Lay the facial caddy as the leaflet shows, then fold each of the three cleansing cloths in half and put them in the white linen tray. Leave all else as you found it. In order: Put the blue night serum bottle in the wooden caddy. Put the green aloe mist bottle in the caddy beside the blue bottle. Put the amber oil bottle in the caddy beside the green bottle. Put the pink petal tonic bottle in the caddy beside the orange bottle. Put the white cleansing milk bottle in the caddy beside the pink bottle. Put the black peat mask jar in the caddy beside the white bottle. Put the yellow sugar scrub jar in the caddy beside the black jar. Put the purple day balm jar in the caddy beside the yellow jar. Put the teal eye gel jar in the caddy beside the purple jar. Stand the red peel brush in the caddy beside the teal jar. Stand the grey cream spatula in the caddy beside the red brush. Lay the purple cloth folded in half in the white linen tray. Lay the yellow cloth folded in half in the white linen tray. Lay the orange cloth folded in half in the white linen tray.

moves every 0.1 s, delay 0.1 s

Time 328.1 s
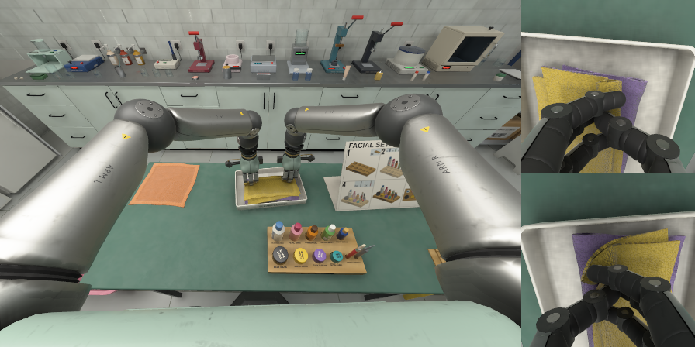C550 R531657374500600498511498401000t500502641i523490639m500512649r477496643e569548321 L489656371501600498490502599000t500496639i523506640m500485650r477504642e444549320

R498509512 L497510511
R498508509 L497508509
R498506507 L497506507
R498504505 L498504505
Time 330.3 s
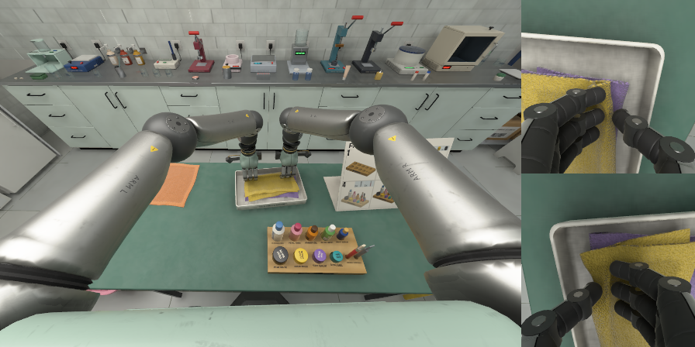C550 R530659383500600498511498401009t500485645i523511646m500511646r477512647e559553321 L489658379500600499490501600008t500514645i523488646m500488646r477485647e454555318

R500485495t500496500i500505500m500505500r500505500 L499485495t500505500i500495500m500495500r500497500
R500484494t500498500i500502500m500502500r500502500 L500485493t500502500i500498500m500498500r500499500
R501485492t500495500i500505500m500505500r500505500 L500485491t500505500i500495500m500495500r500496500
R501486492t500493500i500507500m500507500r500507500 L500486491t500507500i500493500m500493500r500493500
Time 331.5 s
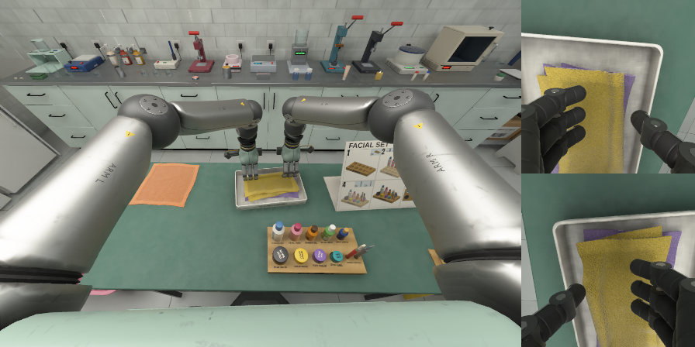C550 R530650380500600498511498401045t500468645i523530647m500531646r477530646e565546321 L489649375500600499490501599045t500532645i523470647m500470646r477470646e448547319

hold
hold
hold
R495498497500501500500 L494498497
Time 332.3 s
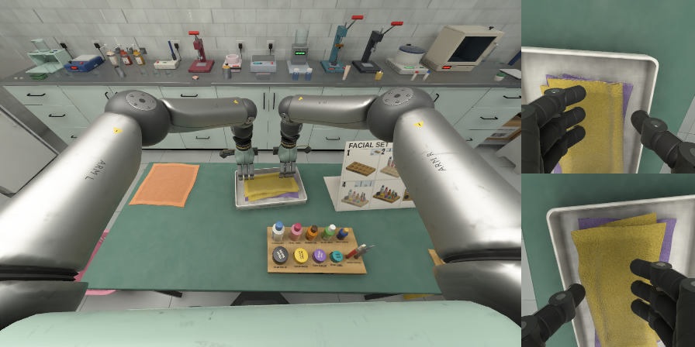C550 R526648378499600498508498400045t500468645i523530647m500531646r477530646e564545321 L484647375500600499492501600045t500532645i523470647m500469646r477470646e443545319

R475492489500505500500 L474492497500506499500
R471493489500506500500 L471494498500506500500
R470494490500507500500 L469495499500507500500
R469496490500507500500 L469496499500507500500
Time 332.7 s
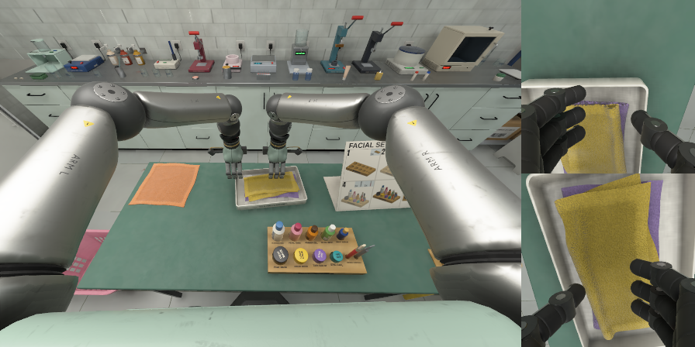C550 R514645374499600498499498400045t500468645i523530647m500531646r477530646e560544321 L472645375501600499501501600045t500532645i523470647m500469646r477470646e433542319

R472498492500506500500 L472498500500506500500
R476500493500505500500 L476499501500505501500
R480500494500504500500 L480500500500504501500
R484500495500503500500 L484500499
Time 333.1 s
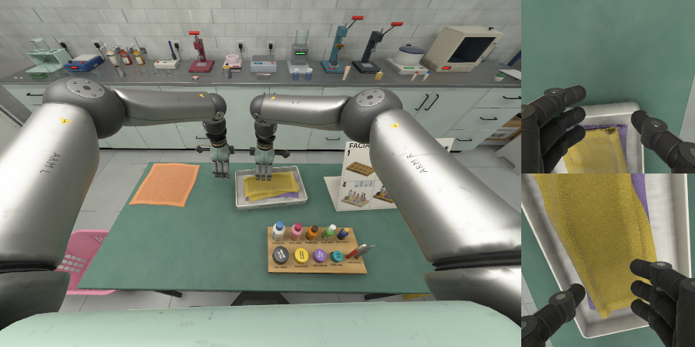C550 R503645371499600498490498400045t500468645i523530647m500531646r477530646e552546321 L461644376500600499510501599045t500532645i523470647m500469646r477470646e425539318

R488499496 L488500499500501500500
R493499496 L494499499500501500500
L498499499
hold
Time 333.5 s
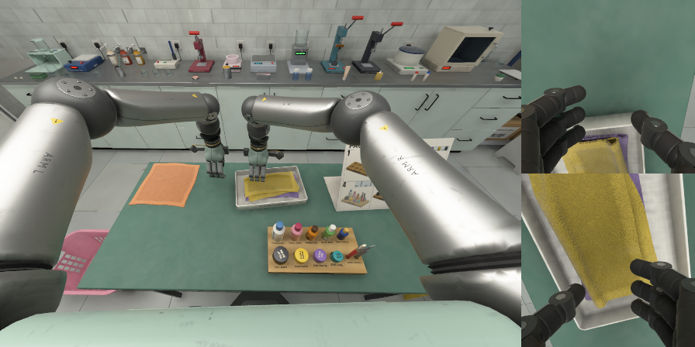C550 R498645370500600498489498401045t500468645i523530647m500531646r477530646e547547321 L456644376500600499512501599045t500532645i523470647m500469646r477470646e422539317

hold
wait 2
R501499499 L501499499
R502499499
hold
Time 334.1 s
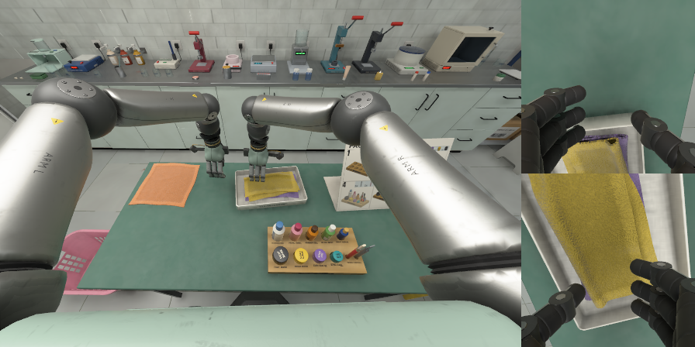C550 R498645371499600498489498401045t500468645i523530647m500531646r477530646e547547321 L456644376500600499512501599045t500532645i523470647m500469646r477470646e422539317

hold
hold
B500502500
B500510501
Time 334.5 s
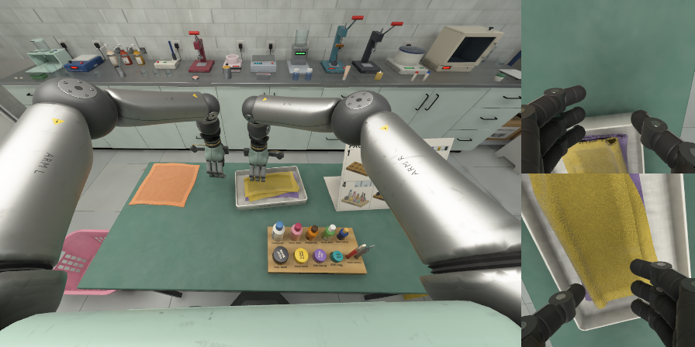C550 R498645371499600498489498401045t500468645i523530647m500531646r477530646e547547321 L456644376500600499512501599045t500532645i523470647m500469646r477470646e422539317

B501521502
B501531503
L495500499 B501541505
B501550506
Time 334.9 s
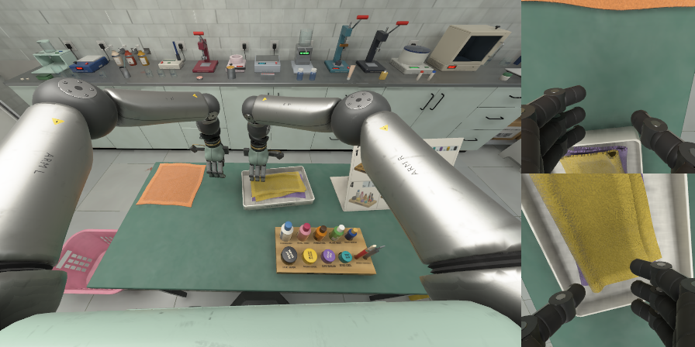C550 R497645371499600498489498401045t500468645i523530647m500531646r477530646e548547321 L455644376500600499512502599045t500532645i523470647m500469646r477470646e423539317

B502555506
B502559506
B502563507
B502564507
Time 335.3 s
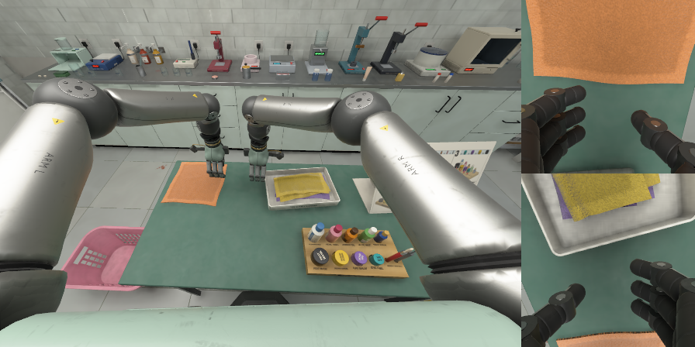C550 R498645371499600498489498401045t500468645i523530647m500531646r477530646e550547321 L456644376500600499512501599045t500532645i523470647m500469646r477470646e426539317

B501563507
B501561506
B502555506
B502549506
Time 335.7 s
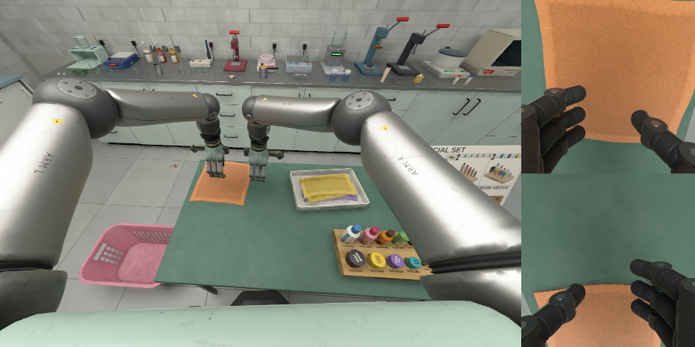C550 R499645371500600498489498401045t500468645i523530647m500531646r477530646e551547321 L457645376500600499512501599045t500532645i523470647m500469646r477470646e427539317

B501542505
R503500499 B501532503
B501522502
B500512501
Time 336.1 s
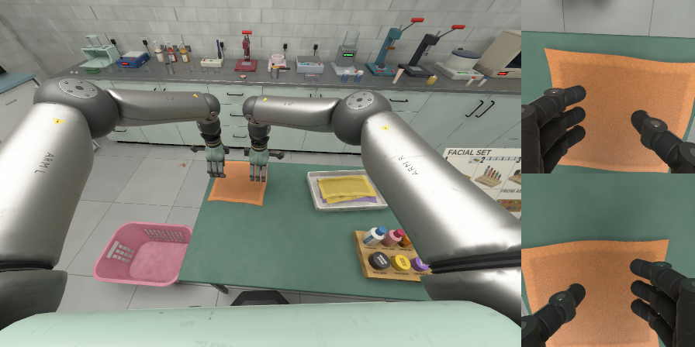C550 R499645371500600498489498401045t500468645i523530647m500531646r477530646e550547321 L457645376500600499512501599045t500532645i523470647m500469646r477470646e425539317

hold
hold
hold
hold
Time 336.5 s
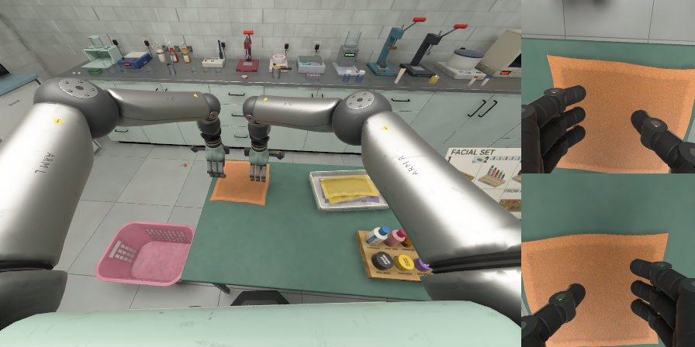C550 R498645371499600498489498401045t500468645i523530647m500531646r477530646e546547321 L456644376500600499512501599045t500532645i523470647m500469646r477470646e422539317

hold
hold
hold
hold
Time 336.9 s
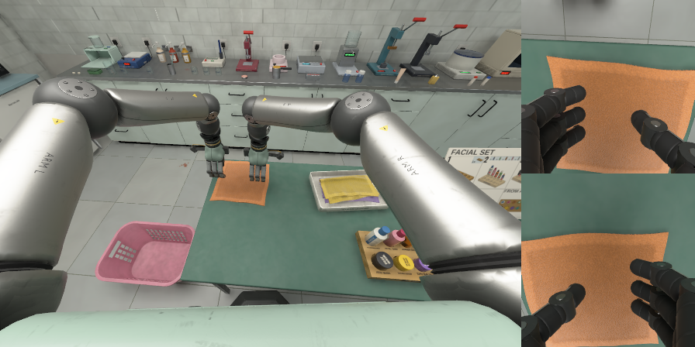C550 R498645371499600498489498401045t500468645i523530647m500531646r477530646e547547321 L456644376500600499512501599045t500532645i523470647m500469646r477470646e423539317

hold
R501503499 L501503500
R500508500 L500508501
R500512501 L500512501
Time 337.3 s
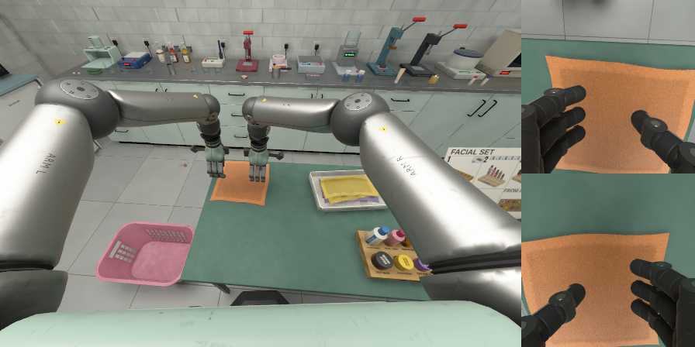C550 R498646371499600498489498401045t500468645i523530647m500531646r477530646e546547321 L456646377500600499512501599045t500532645i523470647m500469646r477470646e422540317

R501513502 L500513502e506519503
R501516502 L500515502
R501517502 L500517502
R500518501 L501518502
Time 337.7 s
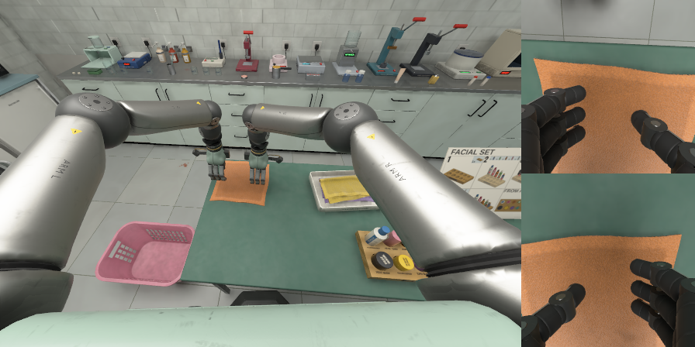C550 R498653372499600498489498401045t500468645i523530647m500531646r477530646e544552320 L456652378500600498512502599045t500532645i523470647m500469646r477470646e424546318

R501519501 L500518501
R501518501 L500518500
R501516500 L500516500
R501514499 L500513500
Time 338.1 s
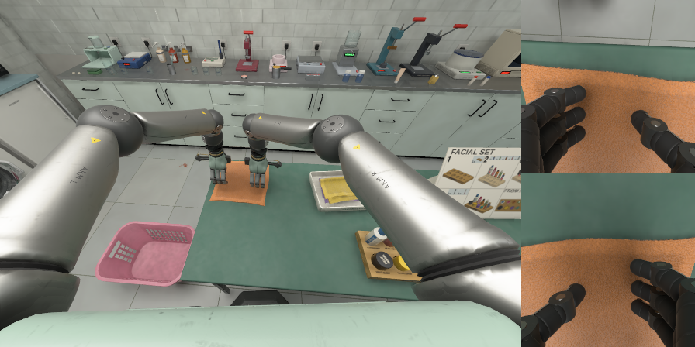C550 R498662373499600498489498401045t500468645i523530647m500531646r477530646e539559319 L456661379500600498512502599045t500532645i523470647m500469646r477470646e428553319

R501512498 L501512499
R501509498 L501510498
R501507498 L501507498
R501505498 L500505498e505512501
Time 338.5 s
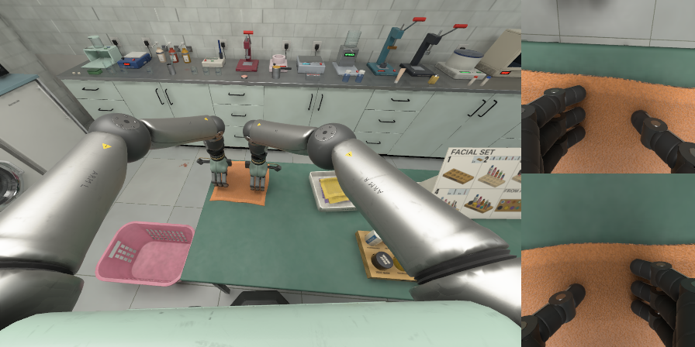C550 R498667373499600498489498401045t500468645i523530647m500531646r477530646e537562318 L456666379500600498512502599045t500532645i523470647m500469646r477470646e429556319

R501504498 L500503499e505512500
L500502499
hold
hold
